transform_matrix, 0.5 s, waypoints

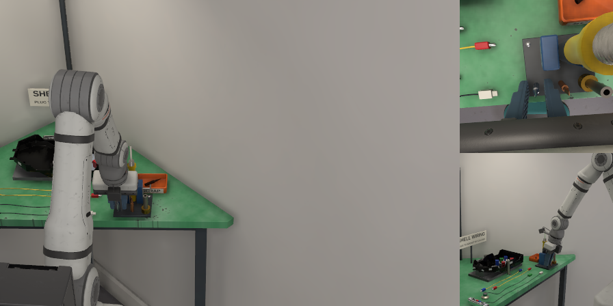R 514 -23 34, 24 2 -97, 6 -100 0, 20. Camera -994 -341 1409, 79 1 -62, 4 -100 3
matrix: 0.969 0.056 0.239 0.514 0.054 -0.998 0.015 -0.023 0.239 -0.002 -0.971 0.034; gripper: 0.020

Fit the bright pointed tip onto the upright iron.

matrix: 0.969 0.056 0.239 0.514 0.054 -0.998 0.015 -0.022 0.239 -0.002 -0.971 0.034; gripper: 0.000
